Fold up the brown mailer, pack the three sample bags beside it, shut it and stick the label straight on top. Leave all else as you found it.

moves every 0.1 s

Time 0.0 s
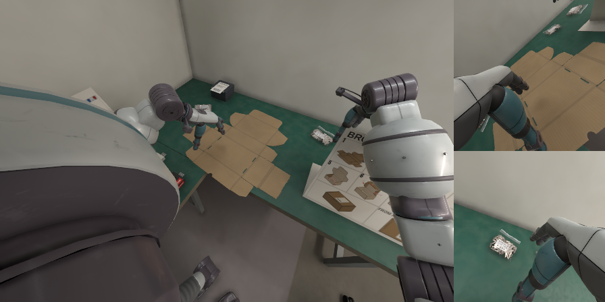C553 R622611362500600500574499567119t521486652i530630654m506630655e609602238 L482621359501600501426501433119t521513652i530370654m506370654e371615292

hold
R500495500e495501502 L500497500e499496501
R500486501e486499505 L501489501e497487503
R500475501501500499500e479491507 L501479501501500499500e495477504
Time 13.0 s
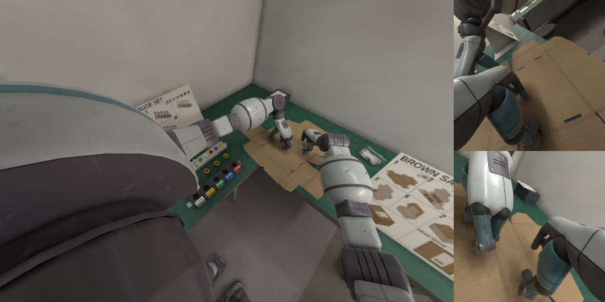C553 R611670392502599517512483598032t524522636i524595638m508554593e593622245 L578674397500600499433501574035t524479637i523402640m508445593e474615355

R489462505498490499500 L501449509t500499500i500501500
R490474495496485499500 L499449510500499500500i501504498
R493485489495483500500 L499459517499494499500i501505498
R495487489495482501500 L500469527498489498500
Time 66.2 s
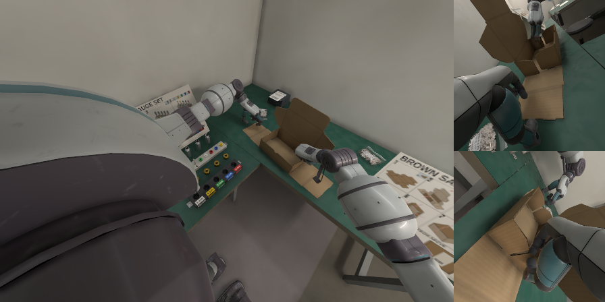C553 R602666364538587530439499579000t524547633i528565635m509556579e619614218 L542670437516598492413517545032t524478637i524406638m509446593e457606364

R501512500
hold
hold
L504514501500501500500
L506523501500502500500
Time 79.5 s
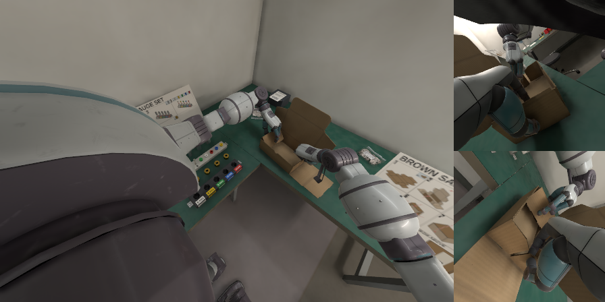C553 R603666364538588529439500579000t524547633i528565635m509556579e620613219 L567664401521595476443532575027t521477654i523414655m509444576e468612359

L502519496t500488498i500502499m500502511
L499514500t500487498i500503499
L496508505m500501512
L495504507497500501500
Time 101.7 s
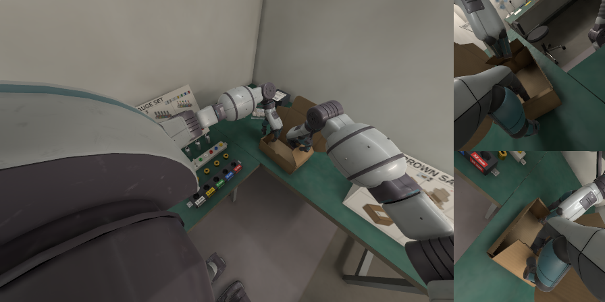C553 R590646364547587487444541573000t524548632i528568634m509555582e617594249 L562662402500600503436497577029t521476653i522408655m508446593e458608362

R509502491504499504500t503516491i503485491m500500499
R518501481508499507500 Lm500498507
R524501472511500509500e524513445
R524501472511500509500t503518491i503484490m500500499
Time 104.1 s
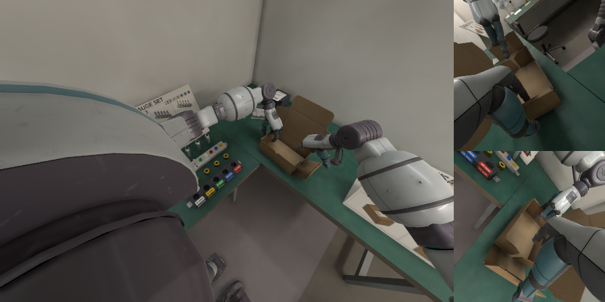C553 R600645352534594504440519577085t521487652i522630653m509554593e627599224 L562662402500600503436498577029t521476653i522408655m509447592e458608362

R508480488509500507500
R509482487509500507500i500499500 Lm499498507
R516490480511500509500t500503501i500498501
R523498472513500511500t500506501i500495501m500500499
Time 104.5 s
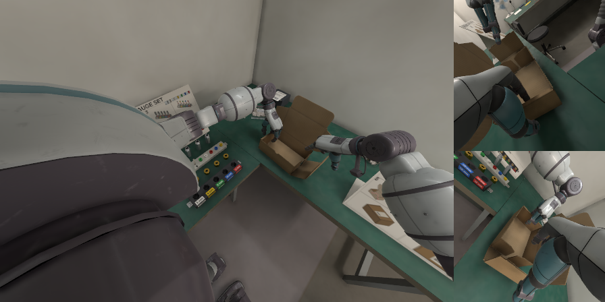C553 R605637345522596520439498579078t522490653i522624655m509554593e631601209 L562662402500600503436498577029t521476653i522408655m508447592e458608362

R528507466515499512500t500502500i500499500m499500500
R529510466515499512500t500503500i500497500 Lm500498508
R528516468514500511500t500503500i500498500
R525521471514500510500t500507501i500494501m500500499
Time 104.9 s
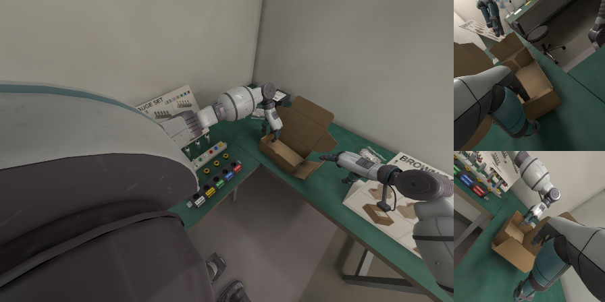C553 R615640332506592540441471575071t522495654i522619655m508554593e630607184 L562662402500600503436497577029t521476653i522408655m509447592e458608362

R520530477513500510500t500501500i499500500m501500500
R514537485512500510500t500502499i500498499
R505539498511500509500t500502499i500499499m500500501
R496535509511500508500t500505500i500497500e472532501
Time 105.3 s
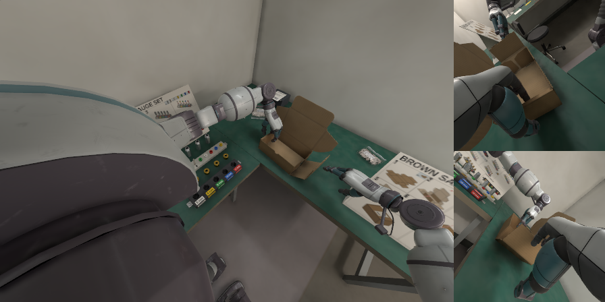C553 R619653327494583555446451568066t522499653i522616655m509554593e621617171 L562662402500600503436497577029t521476653i522408655m509446592e458608362

R485523521511500508500t500506500i500495500e473530513
R479513529510501508500t500507500i500493500
R477506531509501507500t500509500i500491500
R477505530509500507500t500505500i500496500
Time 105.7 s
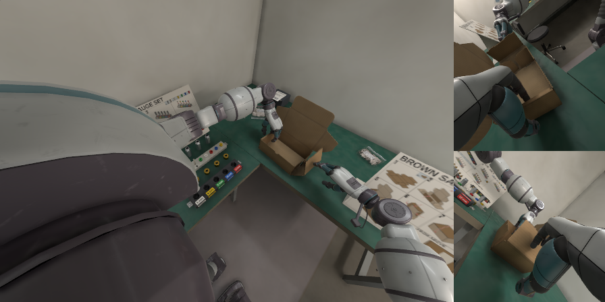C553 R611658338485573566453436560053t522507653i521608655m508554593e610629179 L562662402500600503436497577029t521476653i522408655m509446592e458608362

R479503528508500506500t500505500i500496500
R481504526506500504500t500504500i500496500
R483502524504501503500t499504500e488510518
R484502523502501502500t500504500i500496500
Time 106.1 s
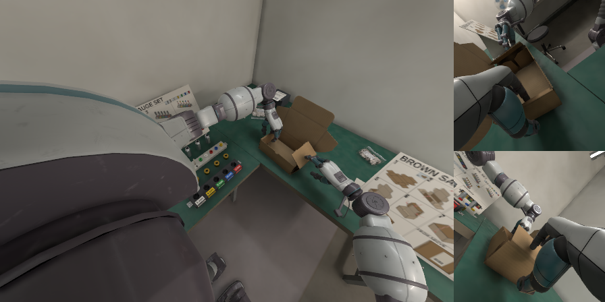C553 R602658349480567572457428555047t521512653i521604655m508554593e601637188 L562662402500600503436497577029t521476653i522408655m509446592e458608362

R485501521t500504500i500496500 Lm500498507
R487500519500499500500t500506500i500495500
R490501517496496501500t500504500i500495500
R493502516492494503500t500505500i500495500
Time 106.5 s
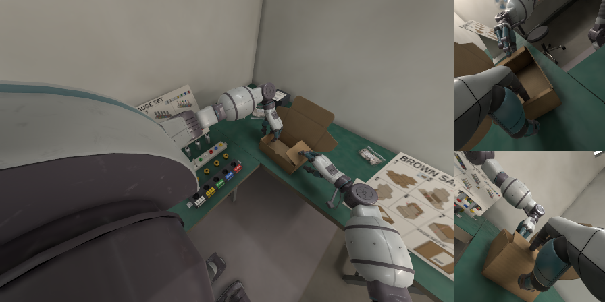C553 R597657356477568569456429555039t522517653i521599655m508554593e600637195 L562662402500600503436497577029t521476653i522408655m509446593e458608362

R496502514489492503500i500499500 Lm499498507
R496504511487492502500t500505500i500501500
R499503508486493499500
R500505506484495497500t500505500
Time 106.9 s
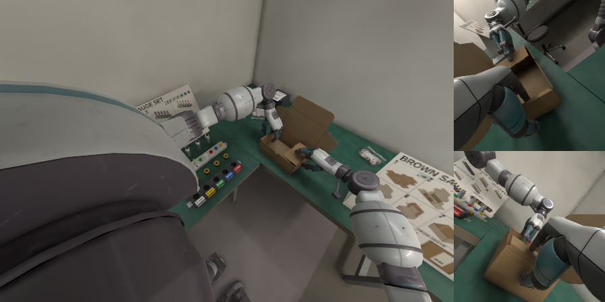C553 R595659359470579553451439562034t521522653i521599655m508554593e609629204 L562662402500600503436497577029t521476653i522408655m508446592e458608362

R501505505484496496500e526472517
R500505504486497495500t500503500e522473516
R501505503487498495500t500503500
R501504503489498496500t500503500
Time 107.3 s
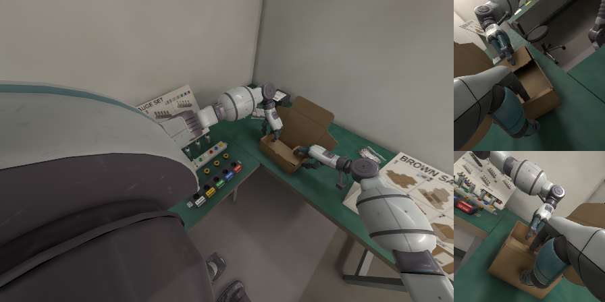C553 R595661359474590536445456571030t521526653i521599655m508554593e618618211 L562662402500600503436497577029t521476653i522408655m508446592e458608362

Rt500503500 Lm500498506
Rt500503500
R500502501499500500500t500503500
Rt500501500i500497500 Lm499499507
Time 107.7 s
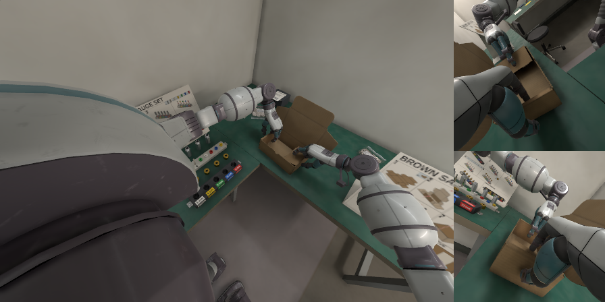C553 R595661359475591532444459572027t521529653i521600655m508554593e619616214 L562662402500600503436497577029t521476653i522408655m509446592e458608362

Rt500503499i501493499m500500498
R500502502499500499500t500504499m500500497
R499503503493500495500i501494500m500500497
R498504504488500491500t500505499m500500498
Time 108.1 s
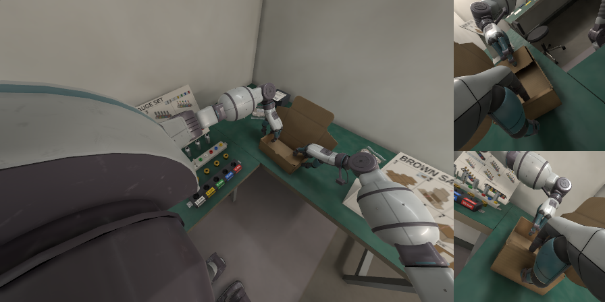C553 R595662359479594527442466574024t521530653i522595654m508554590e620614215 L562662402500600503436497576029t521476653i522408655m508446592e458608362

R497503506485500489500
R497505505484500489500t501505500i500496500m500500499 Lm500499507
R498504505484500488500
R498504504484500488500t501505500i500497500
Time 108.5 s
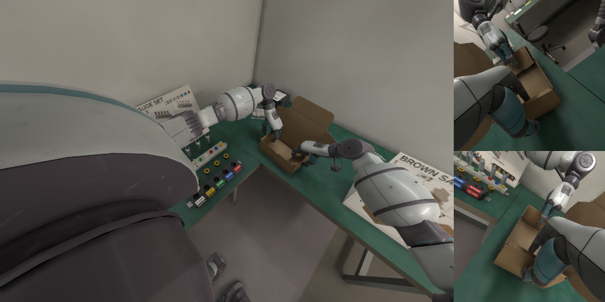C553 R595663359493599508439489578020t521533653i522592654m508554589e624604225 L562663402500600503436497576029t521476653i522408655m508446592e458608362

R498504504484500488500t501507499i500495499m500500499e503475531
R499505504484500488500t501508498i501494499e500476532 Lm500500508
R499504503484500488500t501508498i501494499m500500499e496478533
R499504502485500489500t501508498i501494499m500500499e493480533
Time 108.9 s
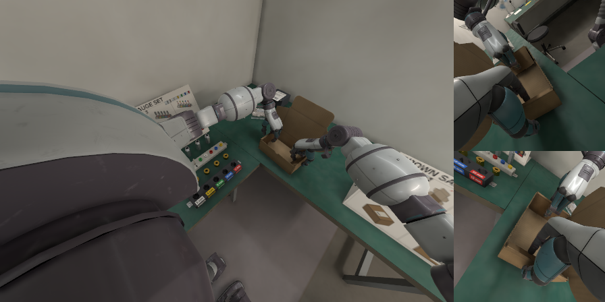C553 R595664359511598486440517578014t522537652i522588654m508554588e624594238 L562662402500600503436497577029t521476653i522408655m508447592e458608362

R499504502485500489500t501508499i501494500m500500499
R500503502486500490500t501508499i501494500m500500499
R500503501487500490500t501508498i501493499m500500499 Lm500498507
R501503500488500491500t501511497i501490498
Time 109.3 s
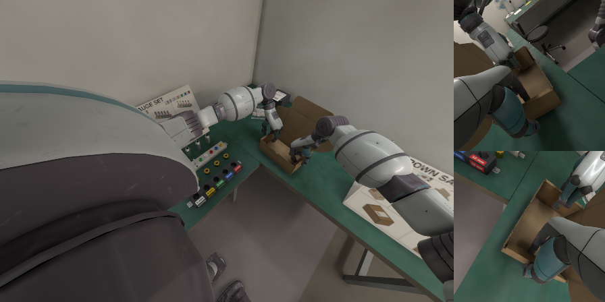C553 R596665358527590466445543572009t522541652i523586654m508554587e620588250 L562662402500600503436497577029t521476653i522408655m509447593e458608362

R501503500492500494500i501489498m500500499
Rt501510498i501488498 Lm500498506
Rt501511497i501487497m500500499
Rt502511497i502486497m500500499
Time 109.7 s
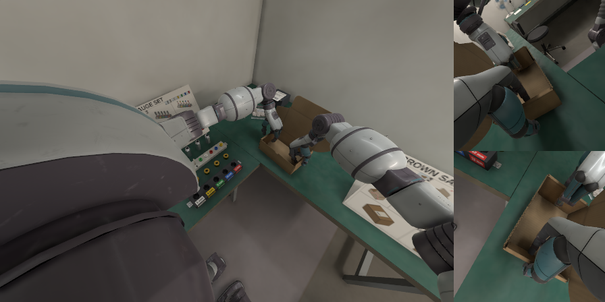C553 R596665358529588463446547570007t522543651i522586654m508554586e618586254 L562662402500600503436497577029t521476653i522408655m509446592e458608362

Rt502512497i502484497m500501498
Lm499498507
Rt502514496i502483496
Rt502516495i503481495
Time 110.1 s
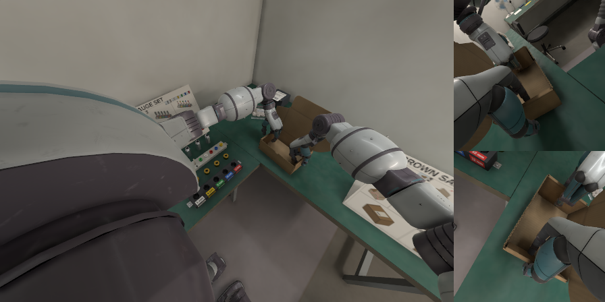C553 R596665358529588463446547570007t522543652i523585654m508555584e618586253 L562662402500600503436497577029t521476653i522408655m509446592e458608362

R500503501499500500500
R500505502504500504500t502517494i503479494m500500499
R500508502510500508500
R500510502514500511500t503520494m500500499
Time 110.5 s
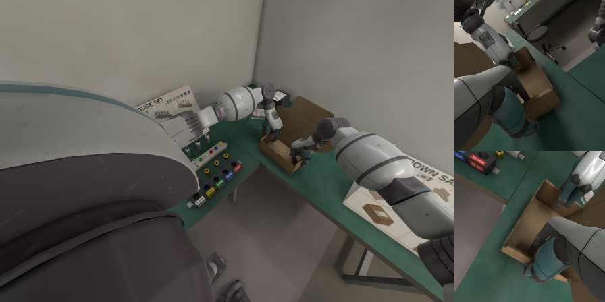C553 R596666358523592470443538573004t522543652i523580653m508555583e620589249 L562662402500600503436498577029t521476653i522408655m509446592e458608362

R500510502514500511500t503521493m500500499
R500508502508500507500t503524492i502485496
R499507502503500502500t503526491i502486496m500500499
Rt503528490i502486496
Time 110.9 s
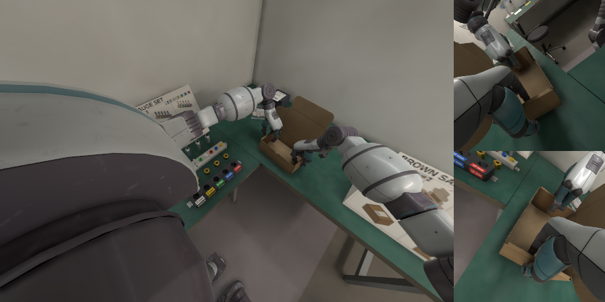C553 R596667359514597483440523577003t523542652i524574652m508556582e622594241 L562662402500600503436498576029t521476653i522408655m509446592e458608362

Rt503529489i502486495m500500499 Lm499499506
Rt503530488i502486495
Rt504531488i503485495m500500498
Rt504531487i503484494
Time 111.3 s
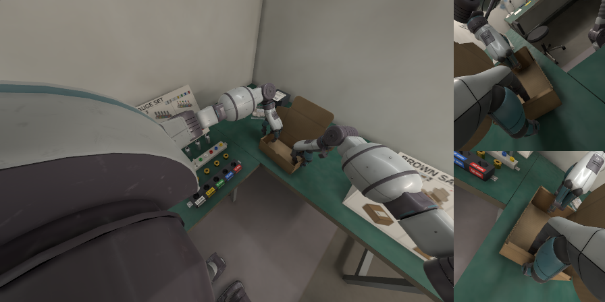C553 R596667359514597482440523577003t523542652i524574652m508557582e622594241 L562663402500600503436497576029t521476653i522408655m508447592e458608362

Rt504532487i503483494
Rt504533486 Lm500498507
R499504501i503482493m500499498
R500502500t505534485i503481493
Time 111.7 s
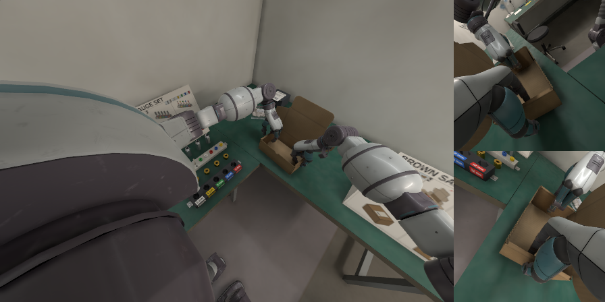C553 R596667358514597482440523577002t523543652i524574652m508557581e622594240 L562662402500600503436498577029t521476653i522408655m508446592e458608362

R501502499
R502501499
hold
hold
hold
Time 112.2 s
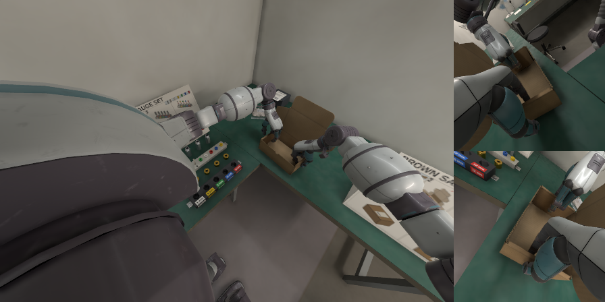C553 R596667358515597482440524577002t523544652i524575653m508558581e623594240 L562662402500600503436497577029t521476653i522408655m508446592e458608362

R498501501498501500500t503517494i502490496m500499499e501495504
R496501503497501498500t500499500i500499500m500500501
R496500503498501498500i500501500m500500501
R497501503498500499500m500501501
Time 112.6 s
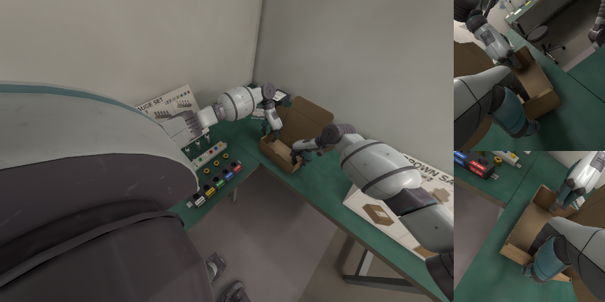C553 R595666358517596478442528576006t523540653i524577653m508557582e622592242 L562662402500600503436497577029t521476653i522408655m508446592e458608362

R498501503493500496500t500501499i500501500
R498501503488500492500 Lm500499507
R499500504486500489500t501500499i500501500
R499500504488500490500t499500500i499505501m500496511
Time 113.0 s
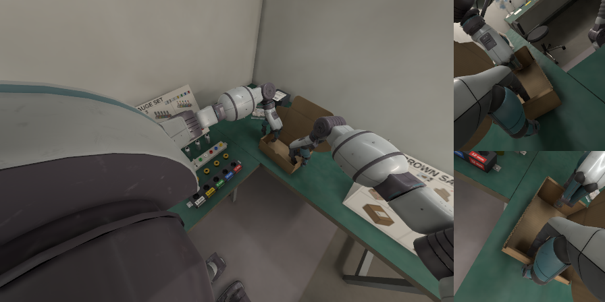C553 R595666358528589464446545571010t523537652i524579653m508558582e619588251 L562662402500600503436498577029t521476653i522408655m509446592e458608362

R500499503497500498500t499506499i500500501m500496509
R501498501508500506500t500516497i501490498m500497504
R501498500514500511500t502528492i504477493m500500496
R502497500515500512500t503532488i505471489m500500496
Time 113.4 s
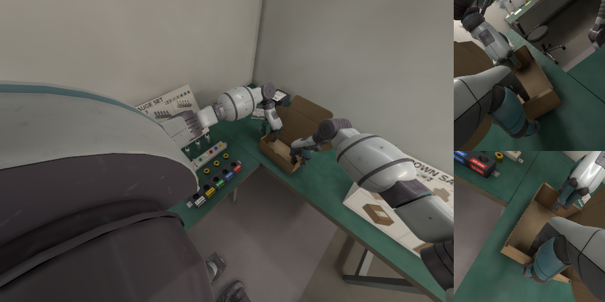C553 R595665358519595475442532575001t522542652i525574652m509554587e620590247 L562662402500600503436497576029t521476653i522408655m509447592e457608362

R501497501515500511500t503527490i504479492m500500496 Lm500498507
R501497501515500511500t503528489i503479492m500500496e509515467
R502498500514500511500t503532487i503480492m500500496
R503498499514500512500t504535485i503482492m500500497
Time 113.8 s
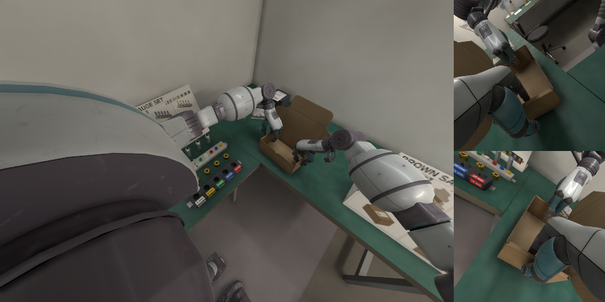C553 R595664358507599492439510578002t522540653i525568651m508557584e625596234 L562662402500600503436498576029t521476653i522408655m509446592e458608362

R504500497514501512500t504537484i503484493m500500497 Lm499498507
R504500497514501511500m500500497
R503500499509501507500
R501501501t504534485i503482492m500498499
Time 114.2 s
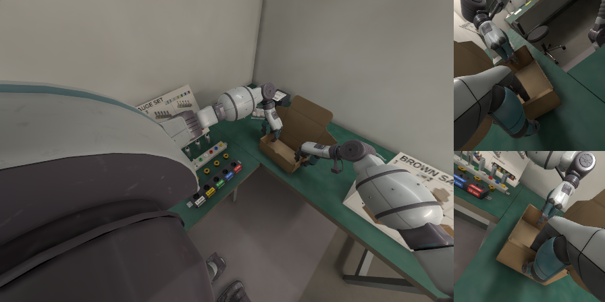C553 R595663358494599509439489579001t523542653i525569652m508559580e625604223 L562662402500600503436498576029t521476653i522408655m508447592e458608362

Lm500497508
Rm500498499
R501502501502500502500
R502507500505500505500
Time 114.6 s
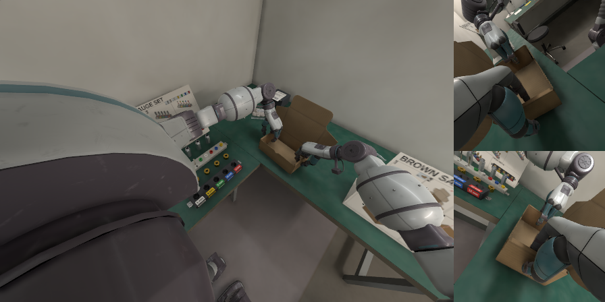C553 R596663358493599510439488578000t523543652i526569652m508558579e625604223 L562663402500600503436498576029t521476653i522408655m509446592e458608362

R503512499509500508500
R502513500510500509500
R501513502509500507500 Lm499498507
R500514503505501505500
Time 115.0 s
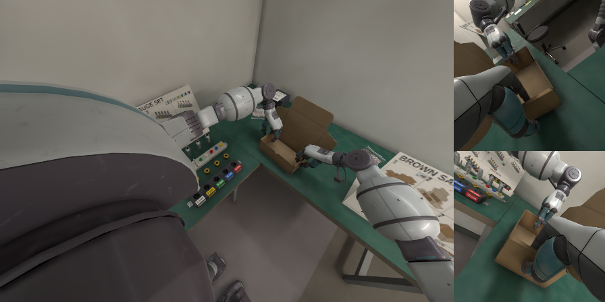C553 R596665358484596523440473576001t523542652i526569652m508559579e622611218 L562663403500600503435498576029t521476653i522408655m509446593e459608363

Rt502532486i503480490
hold
hold
hold
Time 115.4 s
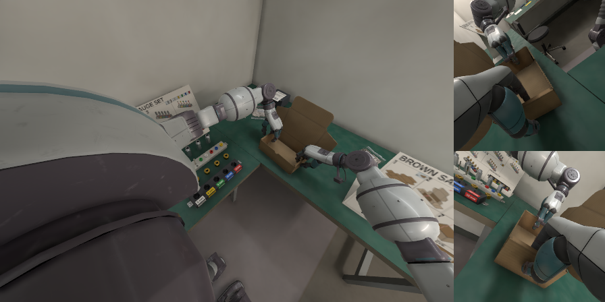C553 R596665358484596523441472576001t523542652i525568651m508559579e622611217 L562663403500600503435498576029t521476653i522408655m508446593e459608363

R500517503496500500500e500499505
R501520503493500497500t502530488i503484492 Lm500499506
R501521502491501495500t501526491i502488495
R501522501490501495500t501518494i502493497
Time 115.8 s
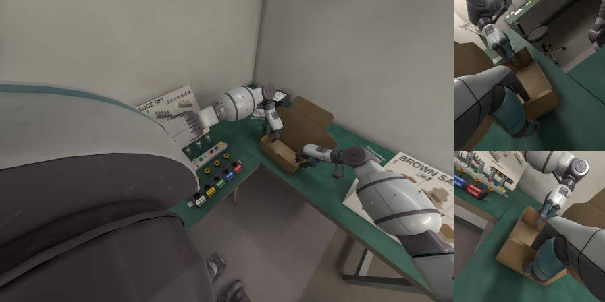C553 R597665359492599514440484578000t523543652i525567651m508558577e625607221 L563663403499600503436498576029t521476653i522408655m509446593e459609363

R501521500488500495500t500506498i500498499m500500501
R502520499488500494500t500499500i500501500m500501502
R502519499492501496500t500498501m500501502
Rt498497501i498510503m500497516
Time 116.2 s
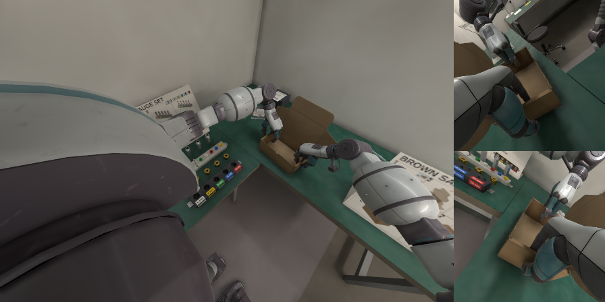C553 R597666358500600503439497579002t523542652i525570652m509557575e626601227 L562662402500600503436497577029t521476653i522408655m509446592e459608362

R503516498498500501500t499502500i499507502
Rt499506499i499502501m500498513
Rt500507498i500495499m500501505
Rt500506499i501494499m500501501
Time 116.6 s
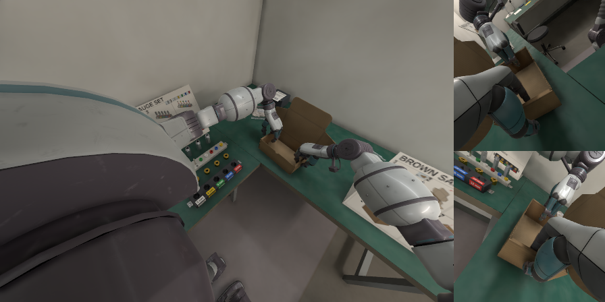C553 R597666358500600504439497579000t522545652i524573653m509555580e626602226 L562662402499600503436497577029t521476653i522408655m509446592e459608363

Rt499491502i499506502m500500513
R502517499495500499500t499486502i498512502m499499516
R503515499493500498500t500481501i498515502m499500518 Lm499500507
R503517499493500499500i498512500m499502517
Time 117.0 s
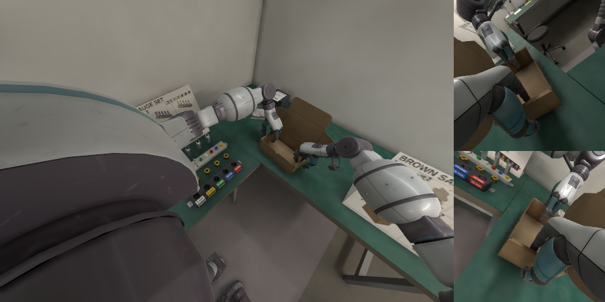C553 R597665358502600501439501579018t521530654i523585655m509552584e626600228 L562662403499600503436497576029t521476653i522408655m508446593e459608363

Rt500491500i499509500m499504516
Rm499504516 Lm500499506
Rm499505516
Rm500506516
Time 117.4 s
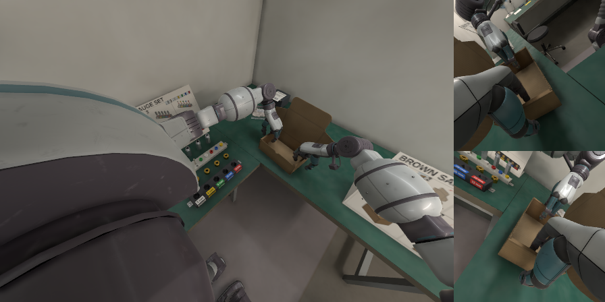C553 R597665358502600501439501579027t521524654i522592655m508551588e626600228 L562662403499600503436497576029t521476653i522408655m508447593e459608363

Rm500507516 Lm500499505
Rm500507517
Rm499506516
Rm499506516 Lm500498505
Rm498507516
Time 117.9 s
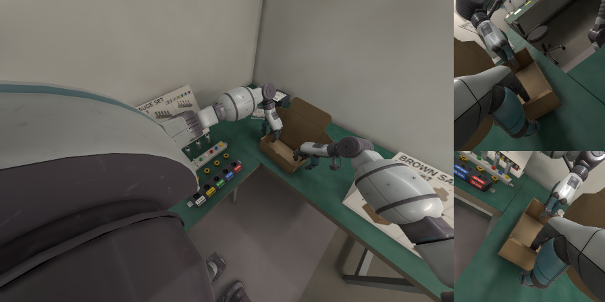C553 R598664357502600502439500579028t521523654i522592655m509552589e626600228 L562662403499600503436497576029t521476653i522408655m509447592e459608363

R500518502 L498509503
R500500502m499508517 L499489503
R500480502m499509516e507484506 L499466503
R500462502m500507512 L500447504m500499500
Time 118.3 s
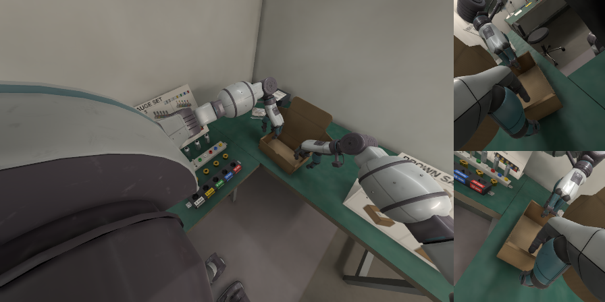C553 R596658355502600499439502579032t521523654i522592655m508559605e627597225 L561652401498600503436497576029t521476653i522408655m508445597e456606362

R500449500498501500500m500501500 L498443501500499500500t500499500i500501500m500500496
R499453493498504500500m501496494 L491456500499493501500t500496500i500503500m500501496
R500462489499507500500t500501500i500499500m500496490 L486470503499487501500t500499500i500501500
R502474487500512501500m500497492e512488482 L482484507499483500500
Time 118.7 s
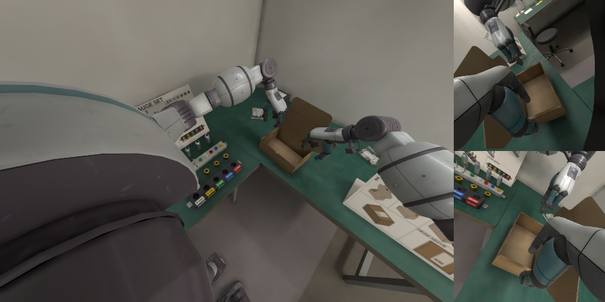C553 R597638354503600499445503584030t521524654i522591655m508557599e632588225 L558634403498600503427497568026t521474653i522410655m509446593e452600366

R502487483500516501500 L480493509499481499500
R502495480500517501500m500499497 L479498509499480500500
R501496480500518501500 L479497508499480500500
R502496480500518500500m500499498 L480496507499480499500e464494496
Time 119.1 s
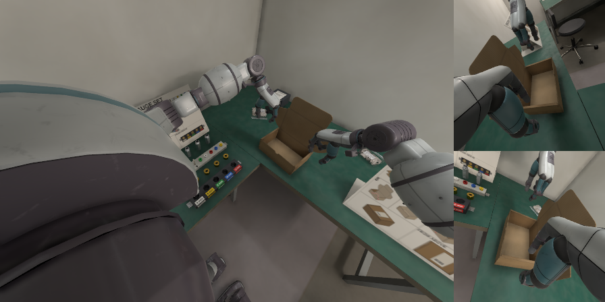C553 R598633346501600499468502595029t521524654i522591655m508556595e637587214 L549631407498600501410498544027t521475653i522409655m509446593e438599365

R502496480500518500500m500499498 L479497507500480499500e464493495
R502496480501518500500m500499498 L479496508500481499500e465493494
R503495481501518500500 L480496508499481499500
R502497480500517501500 L480496507499481499500
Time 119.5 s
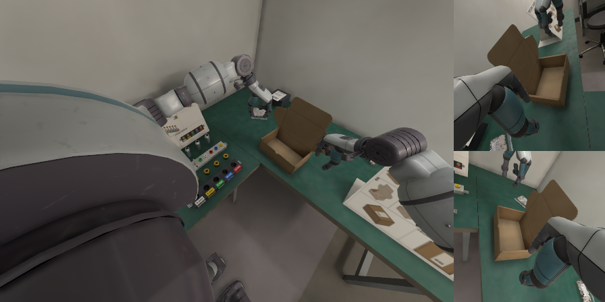C553 R600630338501600500494500600028t521524654i522591655m508555593e639588205 L541628410500600500401500516027t521475653i522409655m509446593e423596362

R502495481500517501500 L481496507500482499500
R503495481500518500500 L488498505500488500500
R502496482500517500500
R501499488500510500500
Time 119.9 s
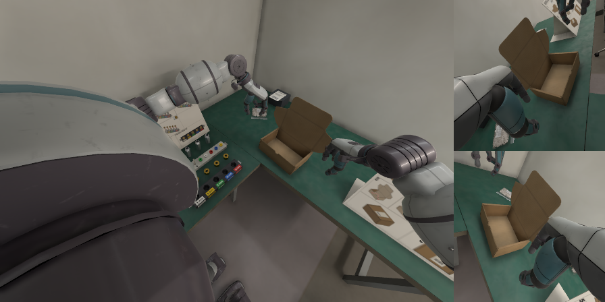C553 R601628330499600501519499598028t521524654i522591655m508555593e639590198 L537626411500600500400500502027t521475653i522409655m509446593e416593361

hold
L500502500
R499502501499500500500
hold
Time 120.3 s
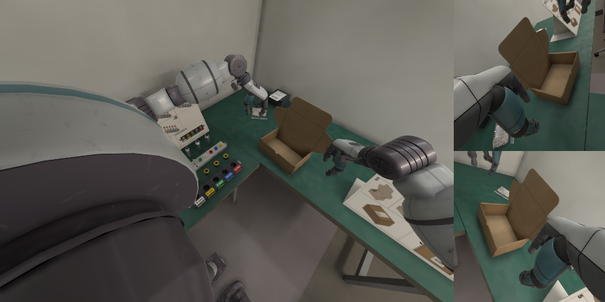C553 R601628330500600501520499598028t521524654i522591655m508555593e639590197 L537626411500600500400500502027t521475653i522409655m509446593e415593360

hold
hold
R500502499 L500502500
R500501498 L499503500
hold
